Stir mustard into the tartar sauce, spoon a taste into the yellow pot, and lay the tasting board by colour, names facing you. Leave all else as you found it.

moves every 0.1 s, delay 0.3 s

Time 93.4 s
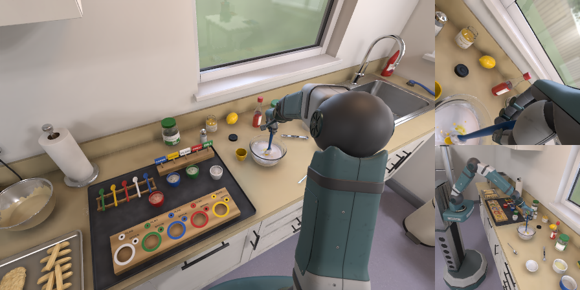C545 R560641418524597508479497598001t516533624i524552625m507549625e549548309 E498544

hold
hold
R500500500
hold
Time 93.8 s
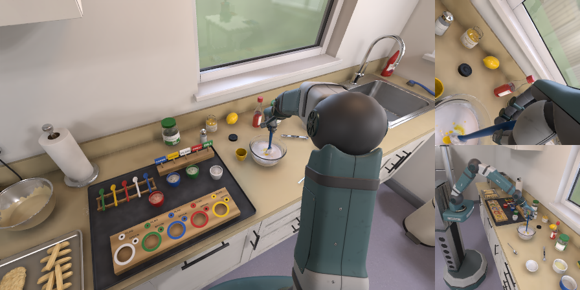C545 R559641419525596507477499597002t516533624i524551625m507549625e549549310 E498544

hold
hold
hold
hold
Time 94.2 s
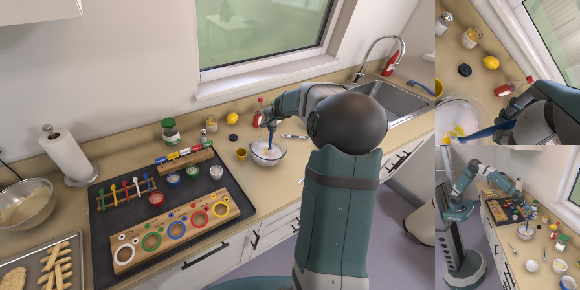C545 R559641419525596507477499597002t516533624i524552626m507549625e549549310 E498544

hold
hold
hold
hold
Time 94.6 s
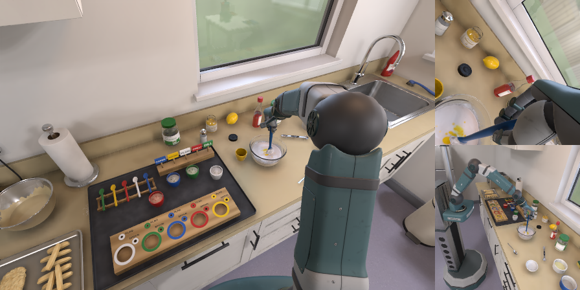C545 R559641419525597507477499597002t516533624i524552626m507549625e549549310 E498544

hold
hold
hold
hold
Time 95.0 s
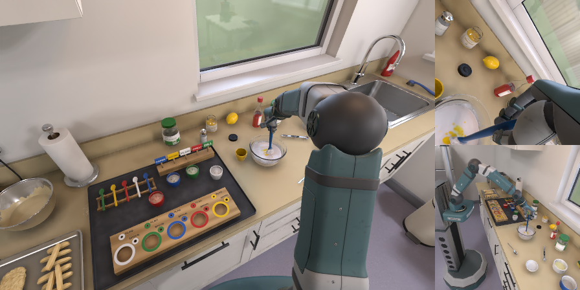C545 R559641419525597507477499597002t516533624i524552626m507549625e549549310 E498544

hold
Ri498493497m499497499
hold
hold
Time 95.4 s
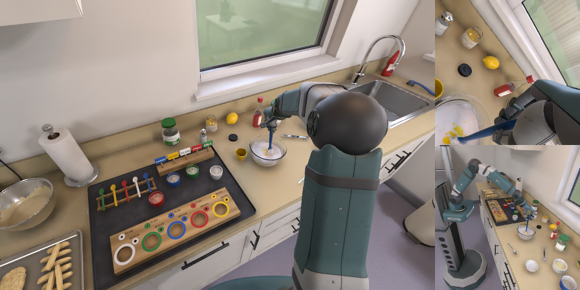C545 R559641419525597507477499597002t516533624i524552626m507549625e549549310 E498544

hold
hold
hold
hold
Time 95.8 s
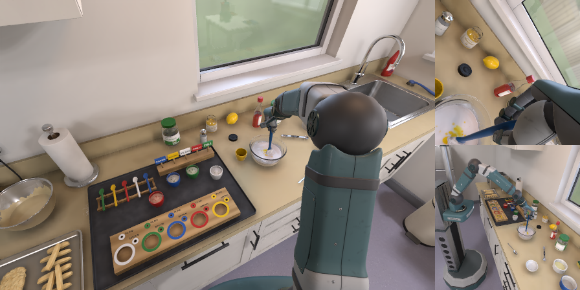C545 R559641419525597507477499597002t515533624i524551625m506549625e549549310 E498544

Rt501511497i497492497m500496498
hold
Rt501512497m500495498
Ri498491497
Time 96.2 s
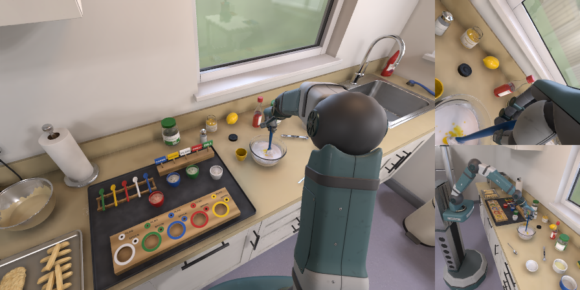C545 R559641419525597507477499597002t515533624i524551625m506549625e549549310 E498544

Ri498491496
Rm499495497
hold
hold
